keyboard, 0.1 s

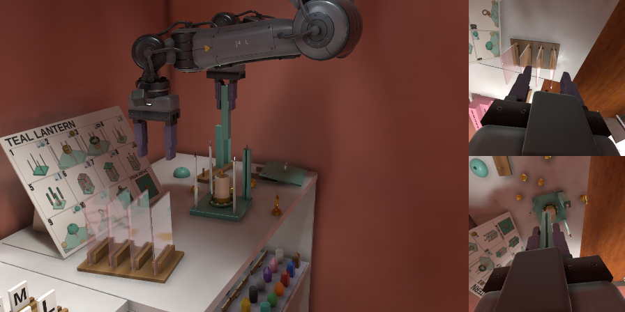R -22 234 1229, 0 100 0, 93 0 -37, 23. L -165 277 921, 0 100 0, 95 0 -32, 56. Base. Camera 522, 0 30 96, 100 0 0

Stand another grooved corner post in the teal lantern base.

R> d6 r1 s25 q1 x12
